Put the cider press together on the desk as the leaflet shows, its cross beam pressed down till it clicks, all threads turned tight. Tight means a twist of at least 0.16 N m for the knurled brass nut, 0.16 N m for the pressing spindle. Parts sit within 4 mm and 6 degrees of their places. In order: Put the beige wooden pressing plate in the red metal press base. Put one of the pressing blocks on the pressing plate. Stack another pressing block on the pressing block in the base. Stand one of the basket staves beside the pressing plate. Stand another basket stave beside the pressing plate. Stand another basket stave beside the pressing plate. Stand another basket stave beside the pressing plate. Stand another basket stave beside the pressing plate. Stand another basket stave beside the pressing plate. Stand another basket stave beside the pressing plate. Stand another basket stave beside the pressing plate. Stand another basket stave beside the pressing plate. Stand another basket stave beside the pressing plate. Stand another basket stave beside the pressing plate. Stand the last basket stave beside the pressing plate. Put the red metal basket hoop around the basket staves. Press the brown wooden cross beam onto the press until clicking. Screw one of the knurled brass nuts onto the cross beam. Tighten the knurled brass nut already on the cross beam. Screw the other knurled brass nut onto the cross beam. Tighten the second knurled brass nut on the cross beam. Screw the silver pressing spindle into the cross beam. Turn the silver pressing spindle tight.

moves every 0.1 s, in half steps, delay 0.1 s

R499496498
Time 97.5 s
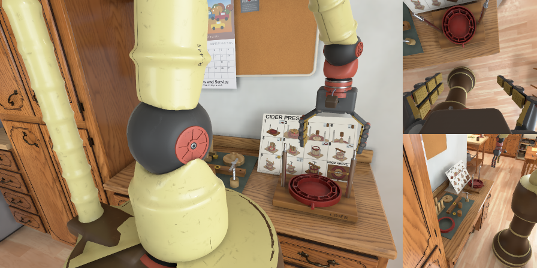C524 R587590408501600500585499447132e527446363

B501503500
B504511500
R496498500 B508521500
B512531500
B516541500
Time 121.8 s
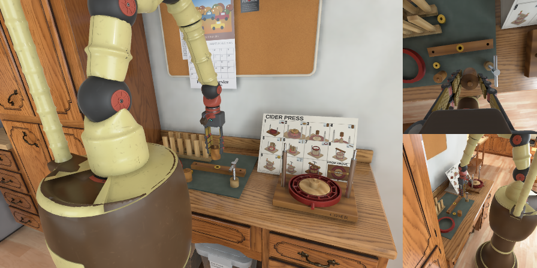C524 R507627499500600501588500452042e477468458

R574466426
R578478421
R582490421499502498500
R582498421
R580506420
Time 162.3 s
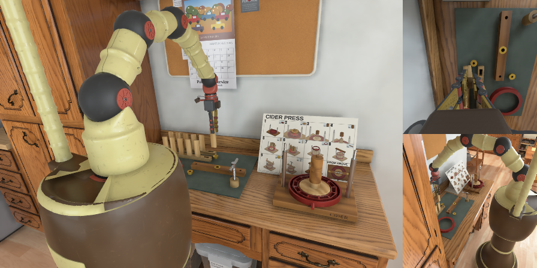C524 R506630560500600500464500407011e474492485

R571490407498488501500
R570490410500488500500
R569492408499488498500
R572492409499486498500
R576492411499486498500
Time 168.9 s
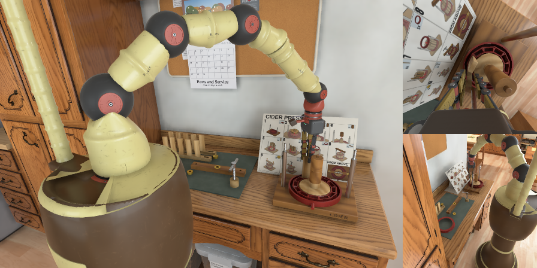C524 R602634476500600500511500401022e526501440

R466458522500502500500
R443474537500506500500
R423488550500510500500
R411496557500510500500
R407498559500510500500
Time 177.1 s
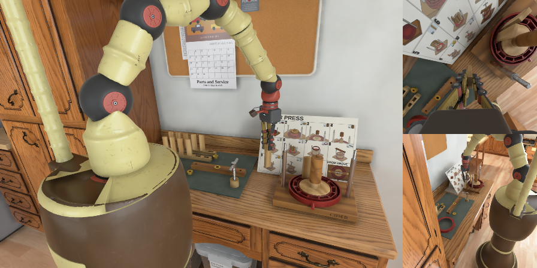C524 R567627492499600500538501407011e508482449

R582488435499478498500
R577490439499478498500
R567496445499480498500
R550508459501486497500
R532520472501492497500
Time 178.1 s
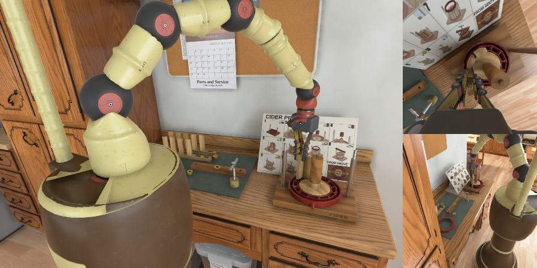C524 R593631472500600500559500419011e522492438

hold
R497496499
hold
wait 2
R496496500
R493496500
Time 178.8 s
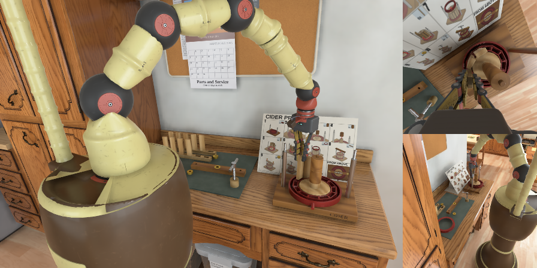C524 R593631472500600500559500419011e522492438

hold
R496494500
hold
hold
R498498501
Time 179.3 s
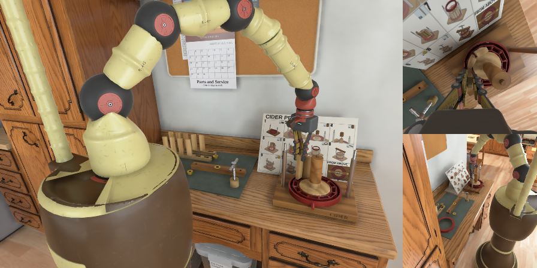C524 R592631472500600500559500419011e521492438

R499500503
R499502506502498499500
R498504504
R496508500
R497508499
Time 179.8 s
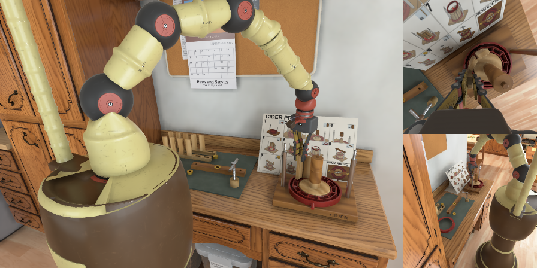C524 R593632473500600500559500420011e522493439

R497508499
R496508498
R494508499
R497508499
R497508499
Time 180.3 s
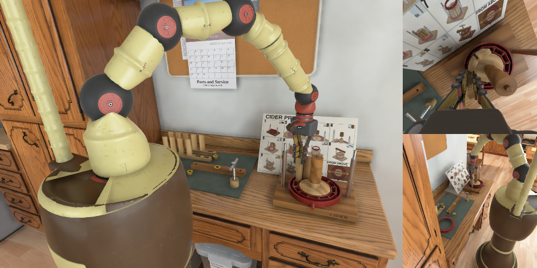C524 R593636473500600500559500420011e523495439

R497508499
R497508499
hold
R497496499
R496496498
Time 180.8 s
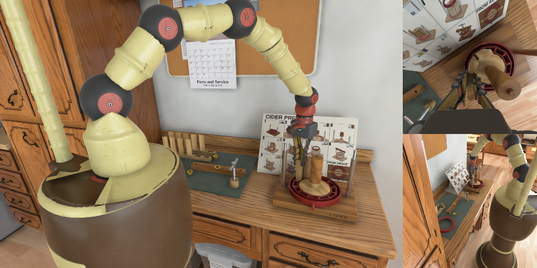C524 R593638474500600500559500420011e523497439

hold
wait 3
R496496500500500500511
hold
hold
hold
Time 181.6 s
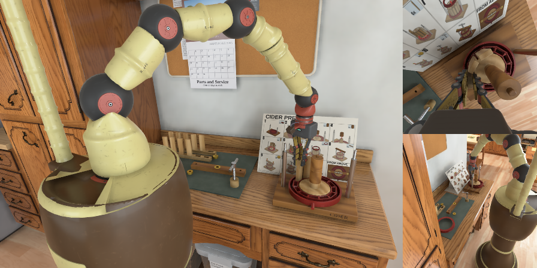C524 R593638473500600501559500420011e523496439

hold
hold
R499494498
R499480498498500501500
R497462499498500501506
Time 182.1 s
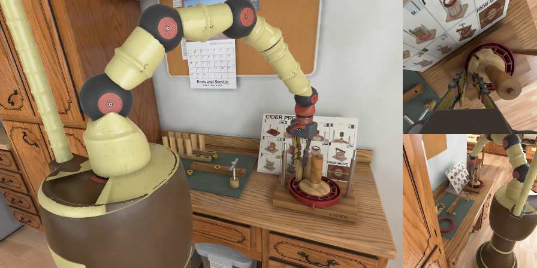C524 R593638473500600501559500420022e523496439

R490448506499498498500
R480448513500496500500
R465462530500486500500
R449480547500472500500
R436494560498464501500
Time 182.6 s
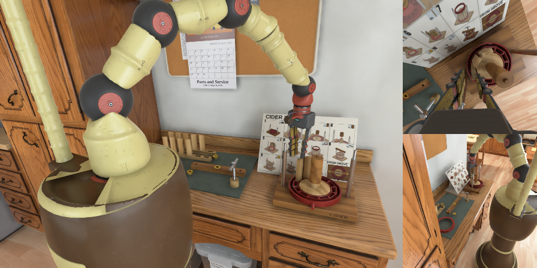C524 R589628477500600500563500422028e519489440

R432498565500462500500
R430500564500462500500
R430498562501462502500
R430498562501462502500
R431498563501462502500
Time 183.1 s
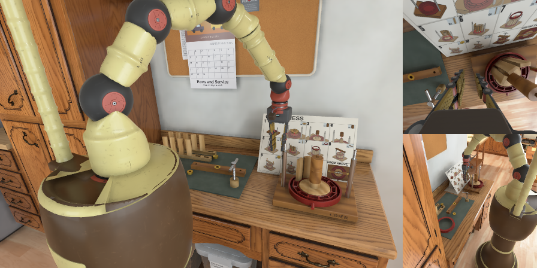C524 R572628493500600499586499448028e510485450

R431498563500460500500
R431500563501460502500
R430500564501462502500
R431500563503462501500
R430500562503460501500
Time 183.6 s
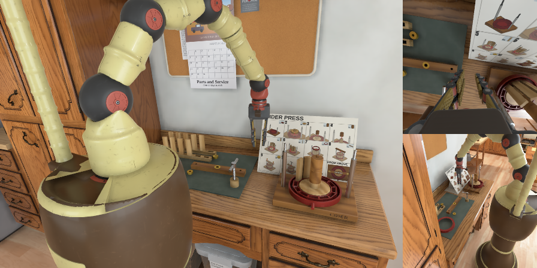C524 R555629511500600499598500482028e501485460

R431498563501460502500
R432498565500462500500
R432500565500462500500
R430500562501462502500
R433498562503460501500
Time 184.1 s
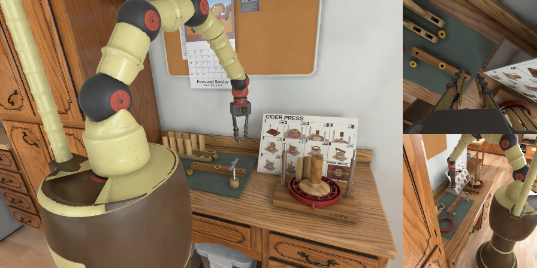C524 R536629528500600499598500518028e491486469

R435498561503460501500
R433500562501462502500
R433500562501462502500
R434500564501462502500
R435500561501462502500
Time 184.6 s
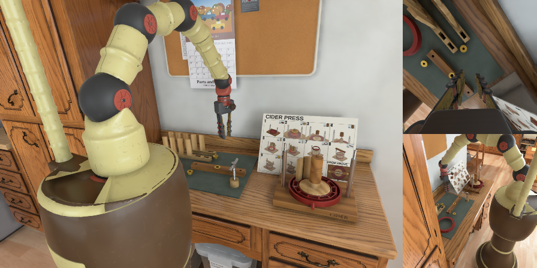C524 R518630546500600499586500551028e481489479

R434500559503462501500
R434498559503460501500
R435498561503460501500
R436500560501462502500
R439502556501464502500
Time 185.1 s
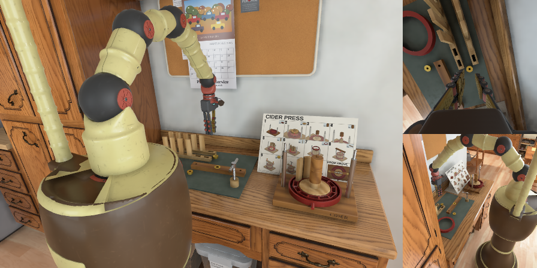C524 R501631563500600499562500578028e471494487

R449506550501470502500
R461510535503476501500
R475514521503484501500
R488512510
hold
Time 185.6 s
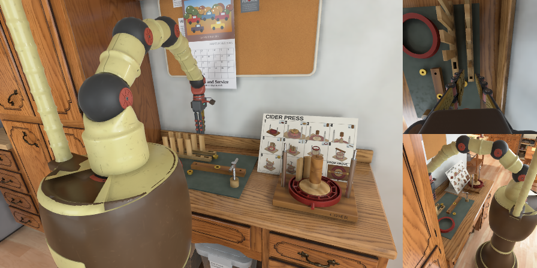C524 R488634575500600499540501591028e464501493

R499500498
hold
hold
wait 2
R504496495
hold
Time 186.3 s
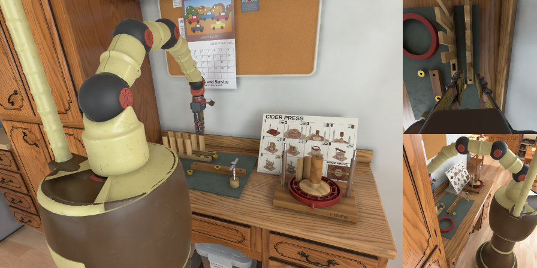C524 R488635575500600500540500592028e464502494

R504496495
hold
hold
R500510496
R498526494
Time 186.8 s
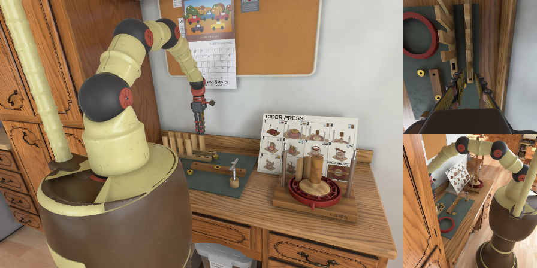C524 R488635575500600500540500592028e464502494

R500538493
R500538496502500499500
R500530496
R501516497
R501504497
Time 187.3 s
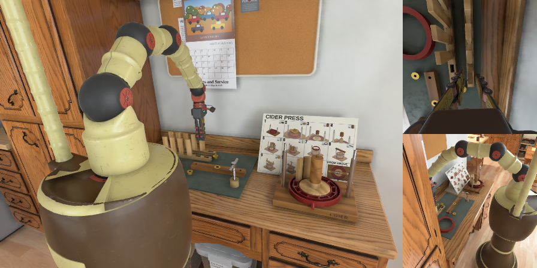C524 R488645575500600500540500592028e464508496

hold
hold
R501496497500500500479
hold
hold
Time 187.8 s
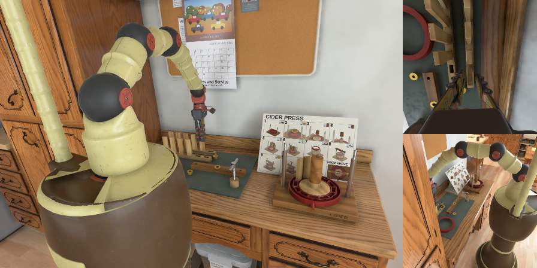C524 R488646575500600500540500592028e464509496

hold
hold
hold
hold
hold
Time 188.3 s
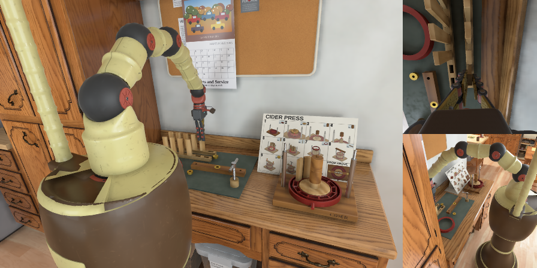C524 R488646575500600500540500592011e464509496

R501496497500500500496
hold
R501486497
R500468496
R505452492
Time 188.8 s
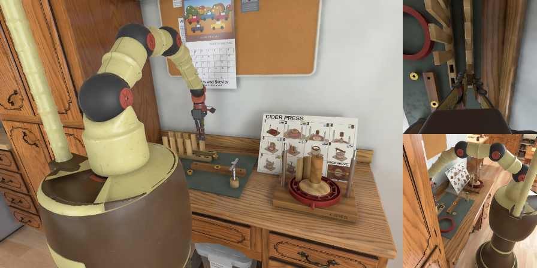C524 R488644575500600500540500592011e464509496

R511444484
R526448467500504500500
R546454446500506500500
R563464428498508501500
R572468420498510501500
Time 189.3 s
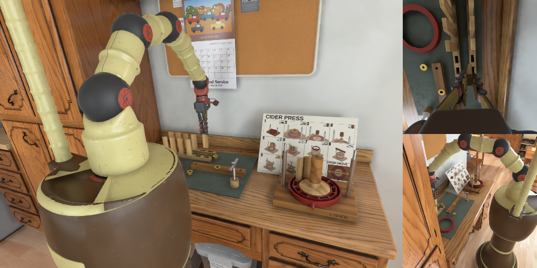C524 R495633567501600500543499591011e467497490

R573472417500510500500
R573472417500510500500
R571470419500510500500
R573472417497510499500
R573472417497510499500
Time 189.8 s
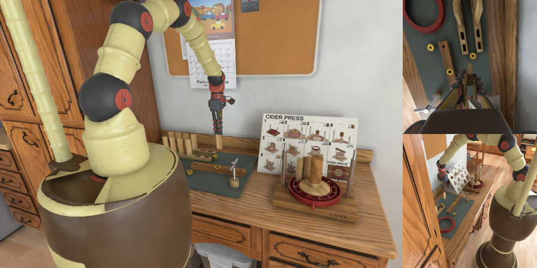C524 R514626546500600501551499586011e477485478

R574472419497510499500
R577472420500510500500
R578472421500508500500
R580470425499508498500
R581470426497510499500
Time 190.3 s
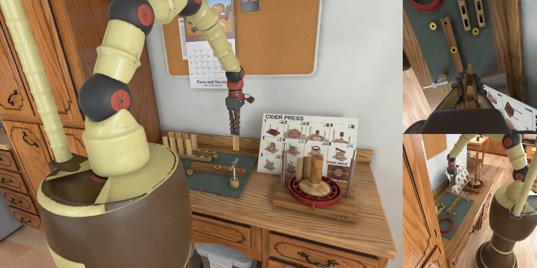C524 R535619525500600501558499581011e487477465

R582472428497510499500
R583472430499510498500
R584470432499510498500
R585470433500510500500
R585472436500510500500
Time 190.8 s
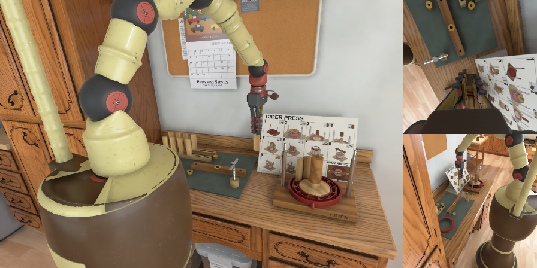C524 R557612507500600500565500576011e497474454

R586472438499510498500
R588472441499510498500
R588472441499510498500
R590472444499508498500
R590472444499508498500
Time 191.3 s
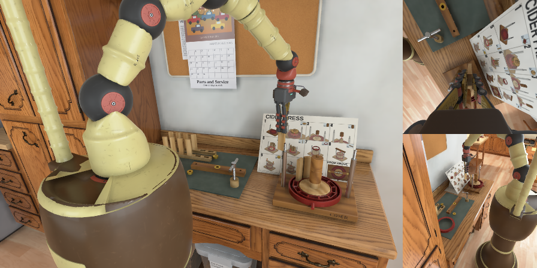C524 R581606490500600500572500569011e508475444

R589472445499510498500
R589470445502510499500
R589472445501510497500
R586474445499510498500
R576488451499508498500
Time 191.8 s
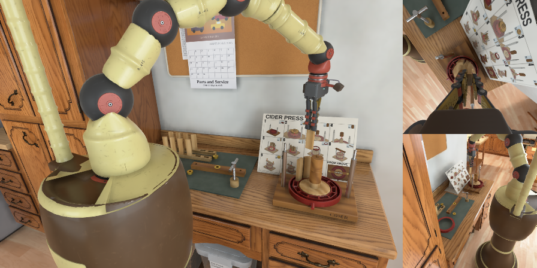C524 R606599476500600500578500563011e519481436

R563508462501506497500
R540538474501504497500
R519566485
R502586496499502498500
R496596500
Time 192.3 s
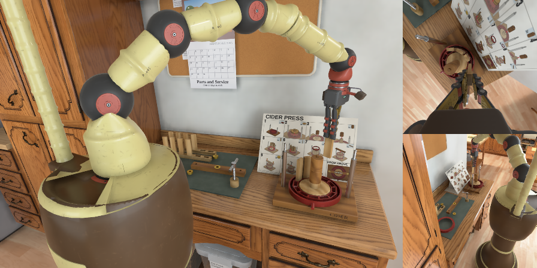C524 R619609468499600500580500560011e529494433

R494590502
R494576499
R494554499
R494532499
R494516499
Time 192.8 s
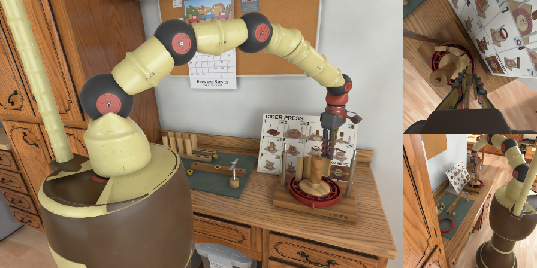C524 R619629468500600500581500559011e533507434

R497504499
R496502500
hold
hold
hold
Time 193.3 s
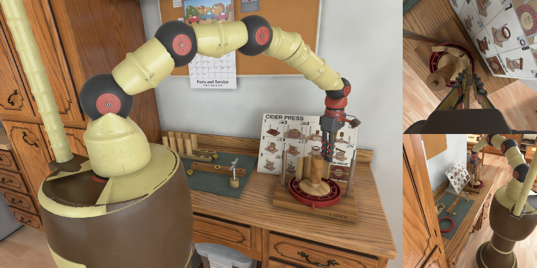C524 R619631468500600500581500559011e533509435

hold
hold
R494494499
R493494500
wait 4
R496500498
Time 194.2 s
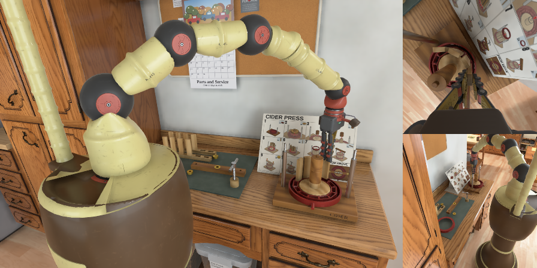C524 R618631468500600500581500559011e533508435

R498502497
R498506497
R496506498
R494508499
R496508500
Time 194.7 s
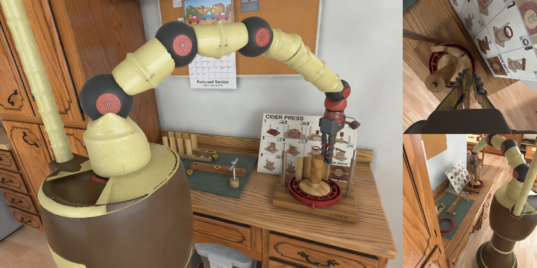C524 R618633468500600500581500559011e533510435

R497508499
R497506499502498499500
R497506499
R497506499
R497508499
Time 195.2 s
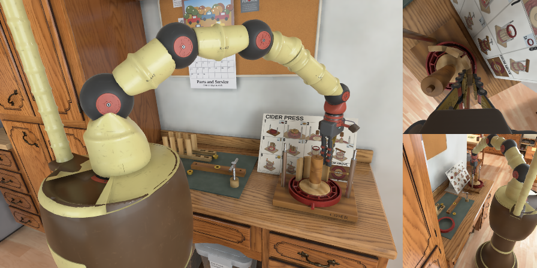C524 R618637468500600500580500560011e534512435

R497508499
R497506499
R496496498
hold
hold
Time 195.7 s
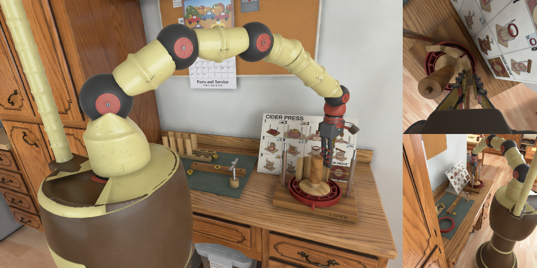C524 R618638468500600500580499560011e534513435

hold
hold
hold
R496496500500500500511
hold
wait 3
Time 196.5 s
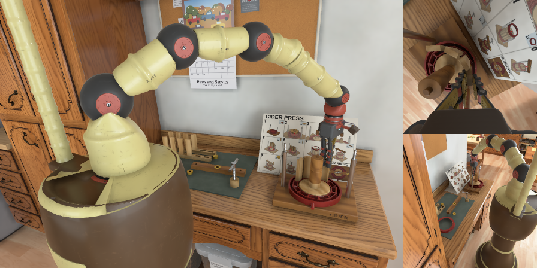C524 R618638468500600500580500560011e534513435

hold
hold
hold
R496494498
R496480498
R497460499498500501506
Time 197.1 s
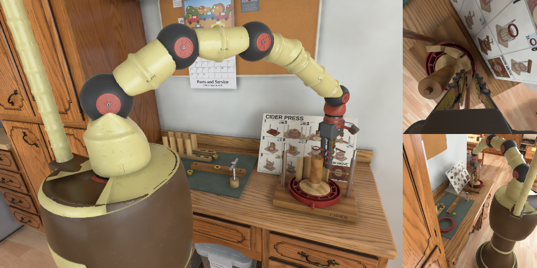C524 R618638468500600501580500560022e534513435

R491442504
R480432510
R455440526500496500500
R428454544500494500500
R409476554498492501500
